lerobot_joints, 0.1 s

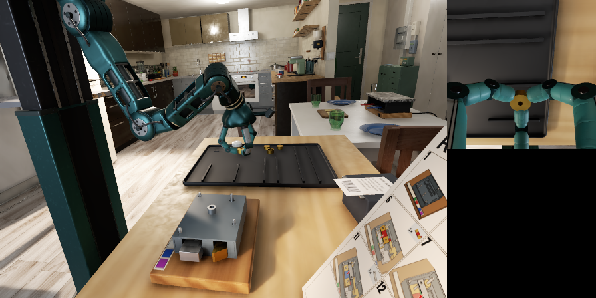R joints 2 20 105 39 -102 127, 500 56 883, 4 3 -100, -39 -92 -4, 19, tips 0 -19 135, 15 8 135, -16 9 136. Torso joints 664. Base. Camera 698 -647 1154, -32 89 -33, 95 32 -7
{"j1.pos": 2.1, "j2.pos": 20.1, "j3.pos": 104.9, "j4.pos": 39.4, "j5.pos": -102.4, "j6.pos": 127.3, "grip.pos": 13, "thumb_x.pos": 0.0, "thumb_y.pos": -18.6, "thumb_z.pos": 135.2, "index_x.pos": 14.5, "index_y.pos": 8.4, "index_z.pos": 135.3, "middle_x.pos": -16.2, "middle_y.pos": 9.3, "middle_z.pos": 135.6, "t1.pos": 663.6, "forward.pos": 0.0, "left.pos": 0.0, "turn_left.pos": 0.0}

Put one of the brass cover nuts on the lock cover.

{"j1.pos": 11.2, "j2.pos": 19.8, "j3.pos": 108.1, "j4.pos": 40.8, "j5.pos": -105.6, "j6.pos": 127.2, "grip.pos": 3, "thumb_x.pos": 0.0, "thumb_y.pos": -10.6, "thumb_z.pos": 131.2, "index_x.pos": 4.6, "index_y.pos": 2.4, "index_z.pos": 128.3, "middle_x.pos": -4.2, "middle_y.pos": 1.3, "middle_z.pos": 127.6, "t1.pos": 663.6, "forward.pos": 0.0, "left.pos": 0.0, "turn_left.pos": 0.0}
